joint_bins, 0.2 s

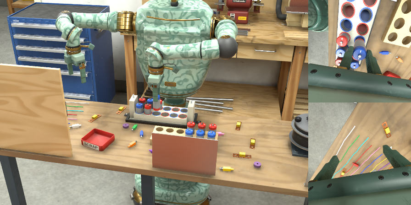R joints 119 89 -107 124 -125 115 -145, 349 -411 177, 0 0 -100, 62 78 0, 110. L joints 101 10 -98 103 123 -98 32, 390 -21 130, 0 0 -100, 100 0 0, 31. Torso joints 340. Base. Camera 1828 294 917, -85 -19 -49, -21 98 -1

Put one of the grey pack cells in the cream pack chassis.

128 128 128 128 128 128 128 255 126 128 127 128 126 129 128 0 128 128 128 128
